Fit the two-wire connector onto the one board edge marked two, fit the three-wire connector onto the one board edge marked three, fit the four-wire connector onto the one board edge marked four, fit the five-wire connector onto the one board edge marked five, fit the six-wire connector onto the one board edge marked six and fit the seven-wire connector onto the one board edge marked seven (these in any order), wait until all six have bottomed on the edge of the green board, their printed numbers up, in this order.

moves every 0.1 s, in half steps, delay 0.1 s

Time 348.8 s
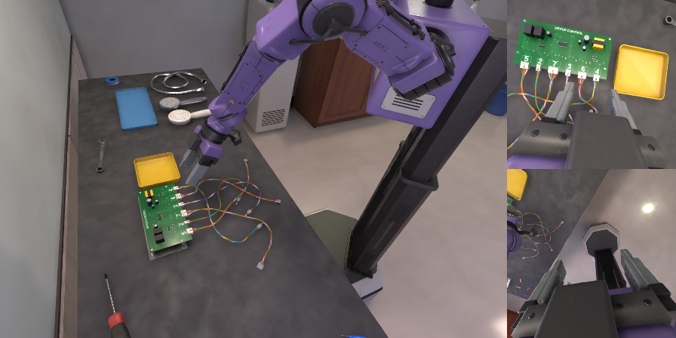C542 R526546461500600500536500593094e589496516 L471631385452585479459500591074e534515362

L562462495e539464474
L539478496498498499500e525478485
hold
hold
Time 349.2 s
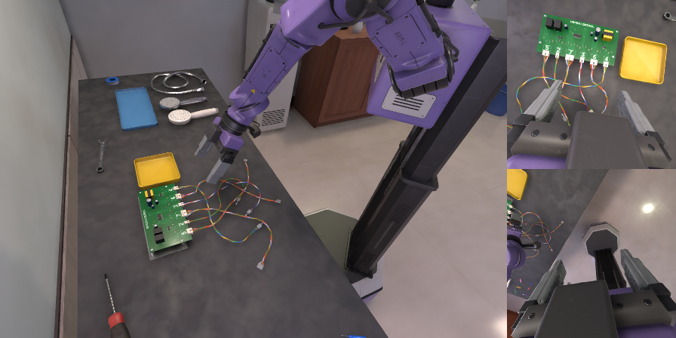C542 R526546461500600500536500593094e589496516 L481625384452585479459500591094e539510359

hold
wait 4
L501498498
hold
hold
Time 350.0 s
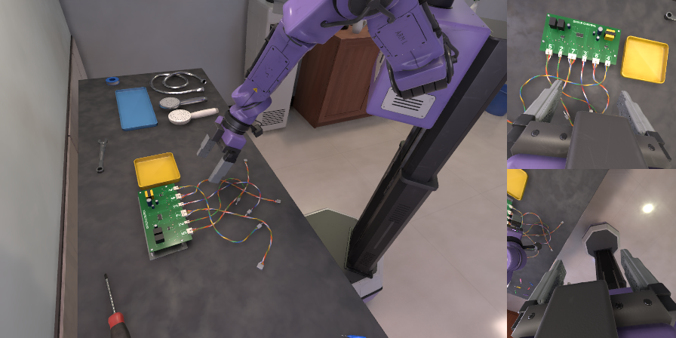C542 R526546461500600500536500593094e589496516 L481625384453585478459500591094e539510359

L500500500
hold
hold
hold
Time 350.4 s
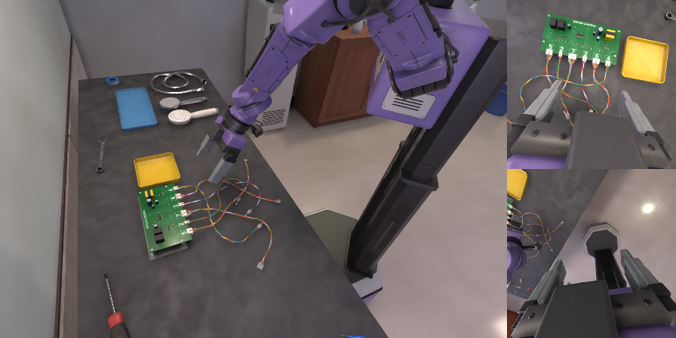C542 R526546461500600500536500593094e589496516 L481625384453585478459500591094e539510359

hold
hold
hold
hold
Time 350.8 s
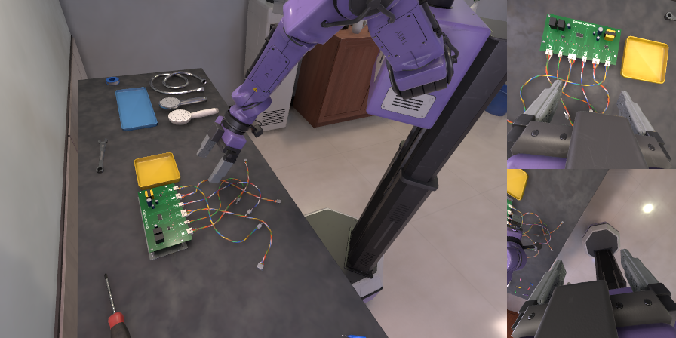C542 R526546461500600500536500593094e589496516 L481625384453585478459500591094e539510359

hold
hold
hold
hold
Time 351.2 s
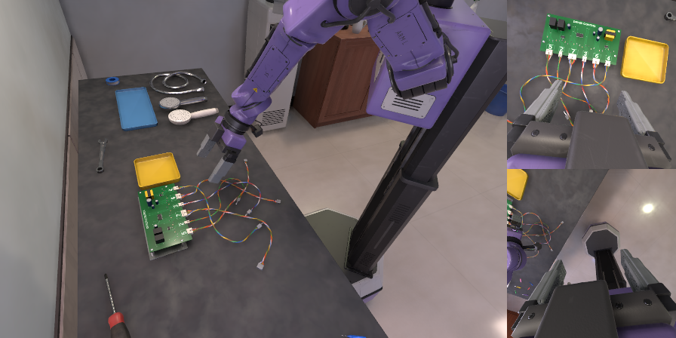C542 R526546461500600500536500593094e589496516 L481625384453585478459500591094e539510359

hold
hold
hold
hold
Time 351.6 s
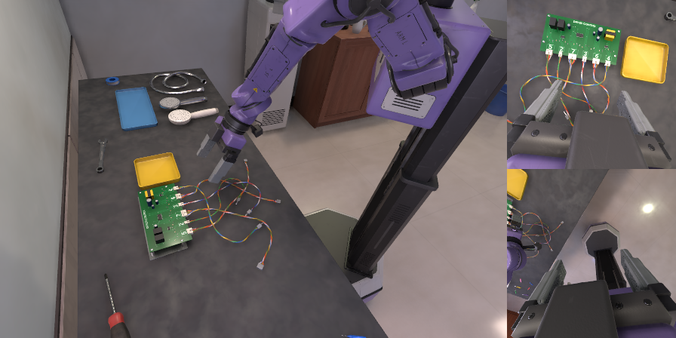C542 R526546461500600500536500593094e589496516 L481625384453585478459500591094e539510359

done
